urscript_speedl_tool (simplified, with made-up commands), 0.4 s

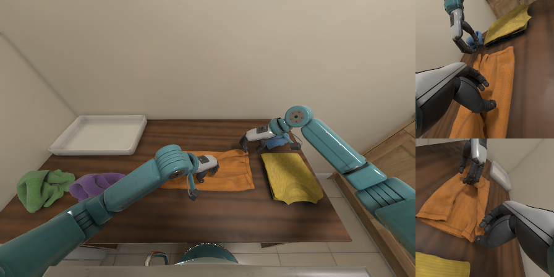R 183 475 353, 0 100 0, -97 0 26, 21, tips 15 29 124, 21 65 125, 4 65 125. L -1 492 243, 0 100 0, -73 0 -68, 36, tips 15 -21 124, 21 -73 125, 4 -73 125. Base. Head 0 49. Camera 1352, 0 75 66, 100 0 0

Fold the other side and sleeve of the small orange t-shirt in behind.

right: speedl(in_tool([0.000, 0.000, 0.000, 0.00, 0.00, 0.00]), a=5)
right: rq_move(199)
right: set_thumb([0.000, 0.000, 0.000])
right: set_index([0.000, 0.000, 0.000])
right: set_middle([0.000, 0.000, 0.000])
left: speedl(in_tool([0.012, -0.014, 0.073, 0.01, 0.00, -0.25]), a=5)
left: rq_move(158)
left: set_thumb([0.000, 0.000, 0.000])
left: set_index([0.000, 0.000, 0.000])
left: set_middle([0.000, 0.000, 0.000])
set_base([0.000, 0.000, 0.000])
set_head([0.00, 0.00])
